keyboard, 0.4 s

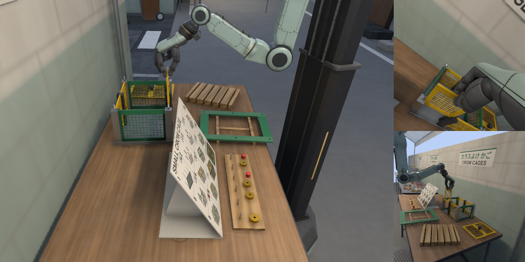R -113 438 1105, -5 100 0, -100 -5 -3, 0, tips 19 44 148, 29 62 150, 8 64 149, -13 51 67. Base. Camera 737, 1 55 84, 100 -3 0

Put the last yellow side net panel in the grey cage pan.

> f65 x1
